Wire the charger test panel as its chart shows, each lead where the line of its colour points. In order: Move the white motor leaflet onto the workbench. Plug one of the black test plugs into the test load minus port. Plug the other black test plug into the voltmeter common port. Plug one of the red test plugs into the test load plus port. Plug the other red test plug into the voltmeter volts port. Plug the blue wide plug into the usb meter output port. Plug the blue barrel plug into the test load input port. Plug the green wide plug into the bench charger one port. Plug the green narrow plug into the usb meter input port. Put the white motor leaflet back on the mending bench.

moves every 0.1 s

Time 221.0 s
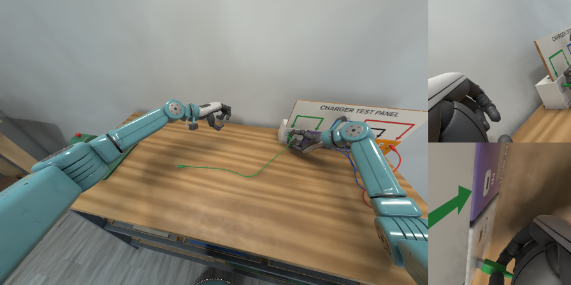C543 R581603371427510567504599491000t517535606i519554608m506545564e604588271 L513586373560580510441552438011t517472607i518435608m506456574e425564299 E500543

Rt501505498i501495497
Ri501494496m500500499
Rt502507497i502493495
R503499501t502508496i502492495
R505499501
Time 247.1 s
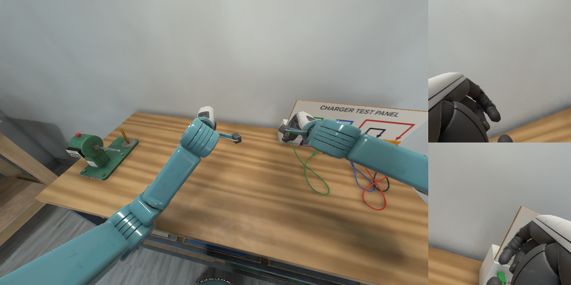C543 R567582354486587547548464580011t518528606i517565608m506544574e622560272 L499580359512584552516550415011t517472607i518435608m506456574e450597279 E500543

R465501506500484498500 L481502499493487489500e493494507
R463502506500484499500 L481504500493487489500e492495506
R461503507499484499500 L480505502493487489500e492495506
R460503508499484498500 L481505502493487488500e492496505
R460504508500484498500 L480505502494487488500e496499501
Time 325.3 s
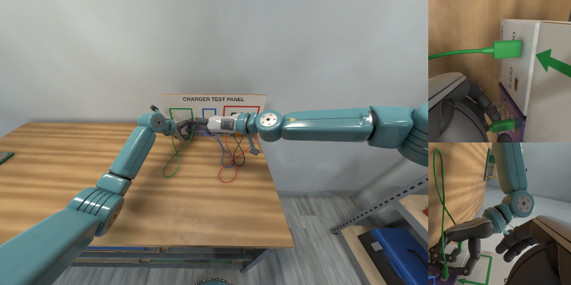C543 R498579361467548581406476477068t515506625i521590626m504588625e597537297 L477601387571510570511401503008t518470607i518436607m507457571e430589286 E500543

R524482486495517507500t500511500i500490500m500488500e514466488 L485496485t500502500i500498500m499499507
R523480486495517507500t500510500i500489500m500488500e512473488 L479491480500500502500t500499499m500499502
R523481486494516506500t500510500i500488500m500488500 L480486478499500508500m500500499
R523482487494516506500t500509500i500488500m500489500 L484479480498501513500i500501500
R524482488493516506500t500510500i500495500m500495500 L489475482497502516500
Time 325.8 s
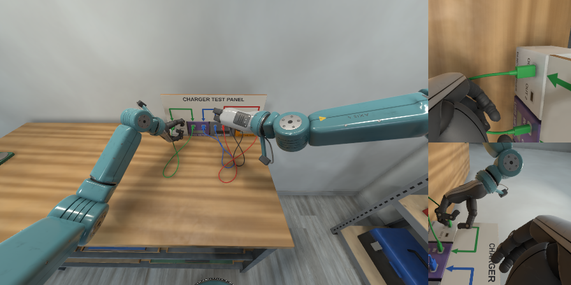C543 R512568353488555583408462512032t515522625i521570626m504568625e604523290 L468594376569521569524403505012t517472606i518434607m506457575e421591282 E500543

R523482488493516507500t500503500i500495500m500496500 L491473481496503518500
R522482489492516507500t500504500i500496500 L492471477497507516500
R523482490492516506500t501508498i500493499m500496499 L492470472498511514500
R523482490491515506500t500502500i500498500m500499500e507479484 L493471468498515512500e482483506
R523483491491515506500m500501500e507479483 L493472467498516510500
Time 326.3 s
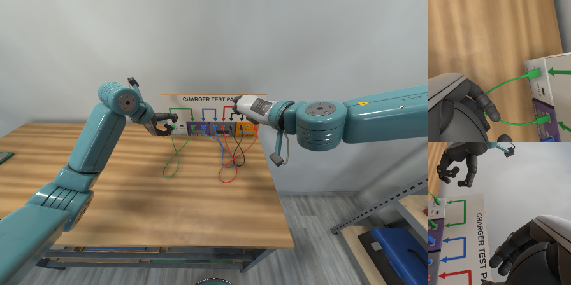C543 R526559347504566575421456543020t515529624i521564625m504565625e609514282 L464580361571542556549413502011t517472606i518434607m506457575e414582286 E500543

R523483492491515506500e507482483 L493472466498516509500
R523483492490515507500i500501500e507484483 L493471466499517509500e477475503
R523483493489514507500 L494471466500517510500e468465501
R523484494489514506500 L493471466500517510500e466459499
R524485495489514505500 L494472466500517509500e468458497
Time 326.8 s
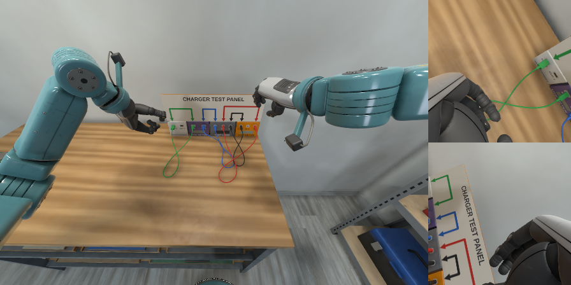C543 R539551343513580558442459570023t515528625i521566625m504566625e613506272 L460565342576555534562423486011t517472606i518434607m506457575e401568287 E500543

R524485496489514506500e507495486 L494472466501517509500e471457494
R524486497488513506500e509500489 L494472466501517509500e474457492
R524486497487513506500e507499490 L494472466502517509500e477457489
R524487498487513505500 L494473467502517508500e481461488
R524487499487512505500e504500493 L494473468503516508500e484464487
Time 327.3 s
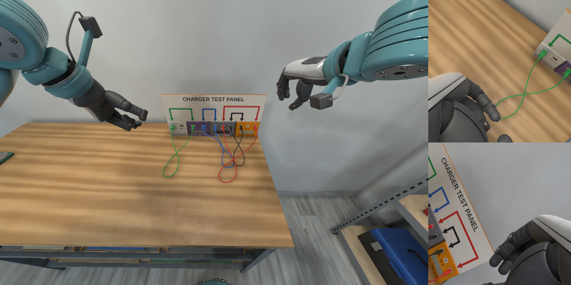C543 R552544340515592535465472589023t515528625i521566625m504566625e617504266 L457551323573567514567435464011t517472606i518434607m506457575e387546282 E500543

R524488500487512505500e504504497 L494474469503516508500e486467486
R524489500486512505500 L495476469504516508500e488470485
R524489501486512505500 L495478470504517507500e489472483
R524489501486511505500 L494479471505517507500e490474482
R525490502485510505500 L494482473505516507500e490479483
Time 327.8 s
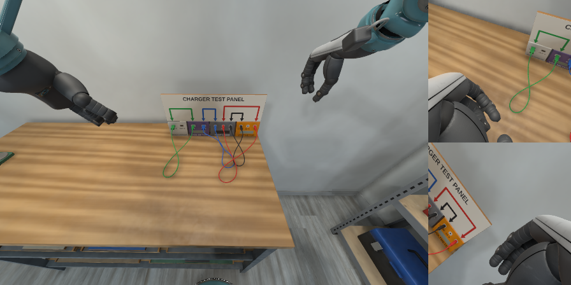C543 R564538340510599507487494599023t515528625i521566625m504566625e618504264 L454540307564576500561449440011t517472606i518434607m506457575e381530273 E500543

R525490502485510505500e498498501 L495487478505516507500e492485484
R524490502485510504500 L496500490505514506500e492494486
R524490502485510503500 L496514502505512504500e492506490
R523491502485509503500 L497527516e494515495
R521492502486508503500 L499533525e497517500
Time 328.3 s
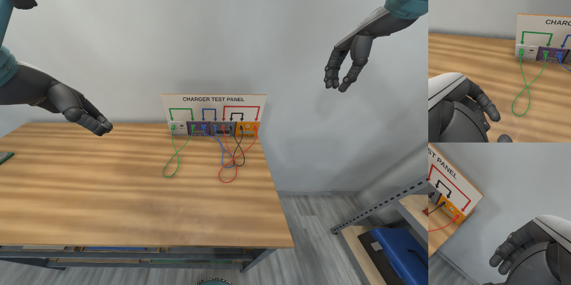C543 R577533339501598478503522598023t515528625i521566625m504566625e614502267 L452546306558581494551458425011t517472606i518434607m506457575e377529267 E500543

R517494502489506503500 L500528523500500500500e500512502
R512496501492504502500 L500519516
R506497499 L500510508
hold
R500500500
hold
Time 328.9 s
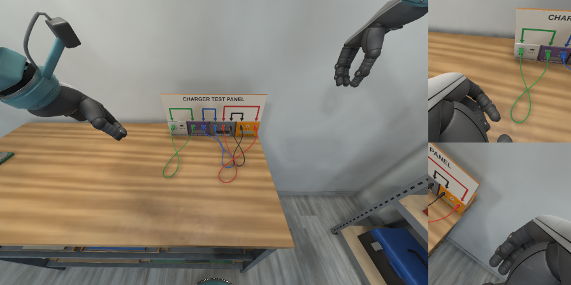C543 R581531339498595469507531595023t515528625i521566625m504566625e612501270 L452553312558581494551458425011t517472606i518434607m506457575e377534268 E500543

hold
hold
B500502501
B500506503
B501511506
B501516509
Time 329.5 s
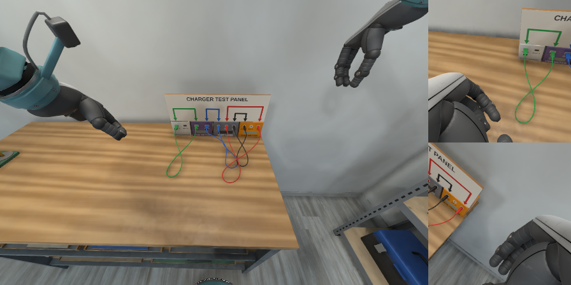C543 R581531339498595469507531595023t515528625i521566625m504566625e613501269 L452553312558581494551458425011t517472606i518434607m506457575e378534268 E500543

B501522512
B501528515
B502533518
B502538521
B502542523
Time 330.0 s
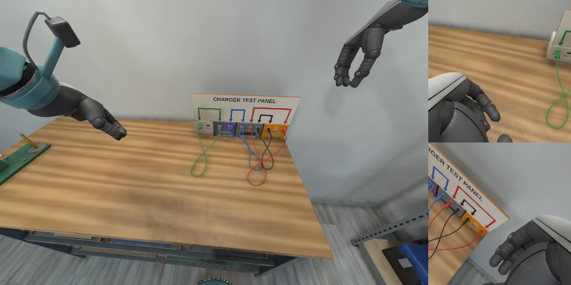C543 R581531339498595469507531595023t515528625i521566625m504566625e614501268 L452553312558581494551458425011t517472606i518434607m506457575e379533268 E500543

B502547526
B502551528
B502555530
B502558532
B502561534
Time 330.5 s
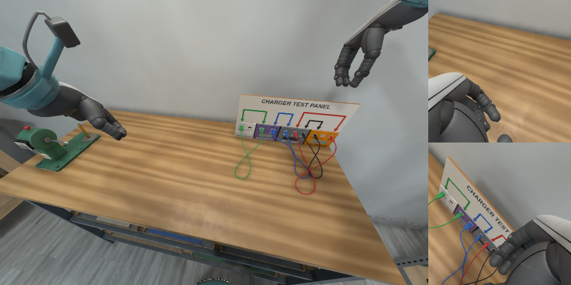C543 R581531339498595469507531595023t515528625i521566625m504566625e616501268 L452553312558581494551458425011t517472606i518434607m506457575e381533269 E500543

B502564536
B502567537
B502569538
B502571538
B501571539
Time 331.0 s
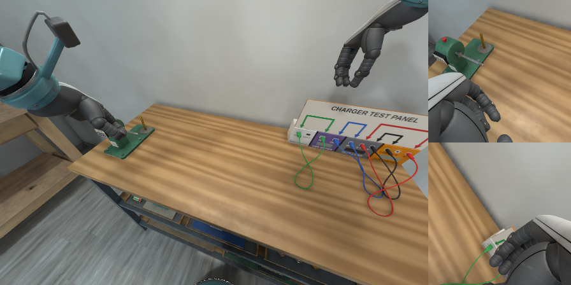C543 R581531339498595469507531595023t515528625i521566625m504566625e617501268 L452553312558581494551458425011t517472606i518434607m506457575e382533269 E500543

B501572540
B502572540
B502572539
B502571539
B502570539
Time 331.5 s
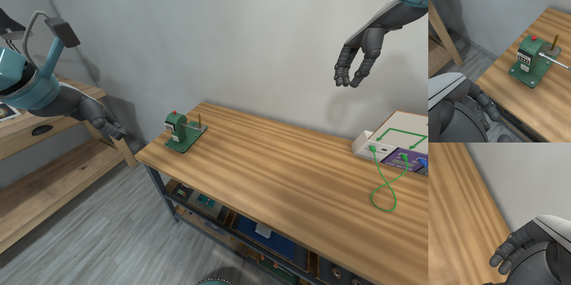C543 R581531339498595469507531595023t515528625i521566625m504566625e617501268 L452553312558581494551458425011t517472606i518434607m506457575e382533269 E500543

B502568538
B502567537
B502564535
B502561534
B502558532
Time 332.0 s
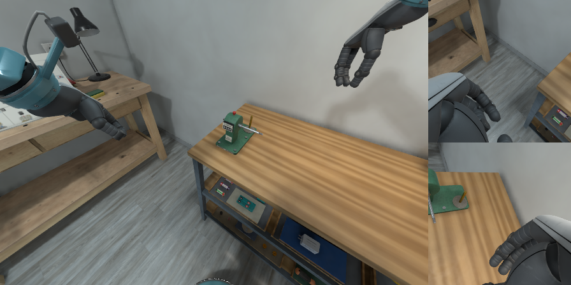C543 R581531339498595469507531595023t515528625i521566625m504566625e616501268 L452553312558581494551458425011t517472606i518434607m506457575e381533269 E500543

B502555530
B502551528
B502546526
B502542523
B502537520
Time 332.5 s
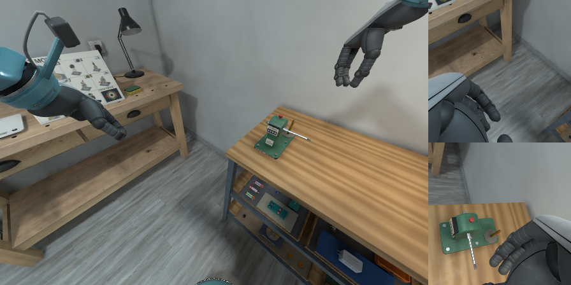C543 R581531339498595469507531595023t515528625i521566625m504566625e614501269 L452553312558581494551458425011t517472606i518434607m506457575e379534268 E500543

B501532518
R501500500 B501527515
B501522512
B501516509
B501510506
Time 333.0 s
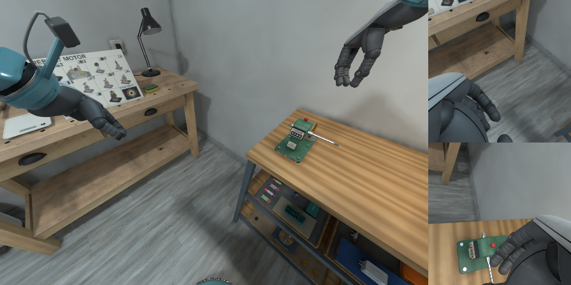C543 R581531339498595469507531595023t515528625i521566625m504566625e613501269 L452553312558581494551458425011t517472606i518434607m506457575e378534268 E500543

B501505502
B502502501
B506502504
B511504508
B517507512
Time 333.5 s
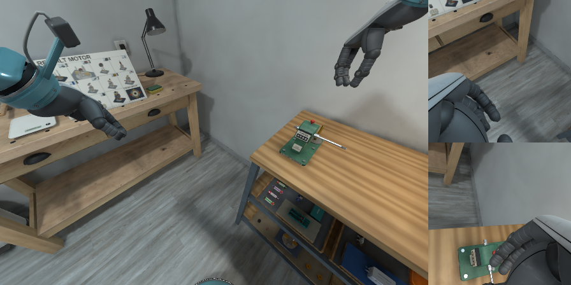C543 R581531339498595469507531595023t515528625i521566625m504566625e612501268 L452553312558581494551458425011t517472606i518434607m506457575e377534267 E500543

B523510515
B528513519
B533515522
B537516525
B541518528
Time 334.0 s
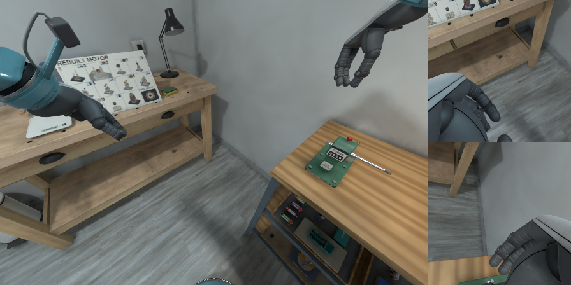C543 R581531339498595469507531595023t515528625i521566625m504566625e613501266 L452553312558581494551458425011t517472606i518434607m506457575e378534267 E500543

B545520531
B549522533
B553524536
B556526538
B559527540
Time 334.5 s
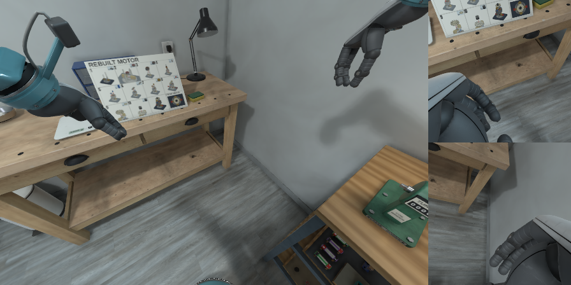C543 R581531339498595469507531595023t515528625i521566625m504566625e614501265 L452553312558581494551458425011t517472606i518434607m506457575e379533266 E500543

B561527541
B562528542
B563529543
B565530544
B565530545
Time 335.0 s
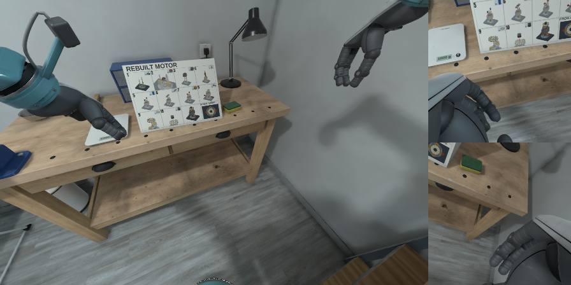C543 R581531339498595469507531595023t515528625i521566625m504566625e614501264 L452553312558581494551458425011t517472606i518434607m506457575e379534266 E500543

B565530545
B565530544
B564530544
B563529543
B561528542
